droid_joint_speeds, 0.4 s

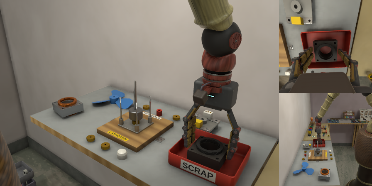R joints 8 34 37 76 -1 32 -24, 634 -83 47, -1 0 -100, 30 -96 0, 96. Torso joints 313. Camera 171 -415 422, 54 75 -38, 80 -59 -1

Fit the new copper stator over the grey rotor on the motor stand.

[-0.02, -0.35, -0.10, 0.18, 0.02, 0.28, 0.01, 0.28, 0.000]
